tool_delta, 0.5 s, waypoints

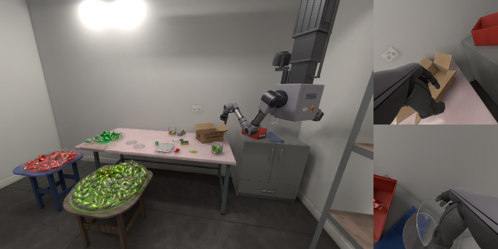R 1097 315 1650, 0 100 -1, 12 1 99, 96, tips 15 -22 118, 26 110 122, 5 107 125, -16 103 122, -39 99 104. L 438 372 1478, 0 100 0, 0 0 -100, 19, tips 15 -23 124, 22 -70 126, 5 -43 74, -11 -40 66, -27 -37 60. Base. Camera 1391, 1 26 97, 100 -2 0

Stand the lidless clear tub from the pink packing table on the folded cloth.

R502500500t500503501i502494502m498496501r500498500l500500500 L498500499500500500501t500500500i500500500m500500500r500500500l499500500 B501501501
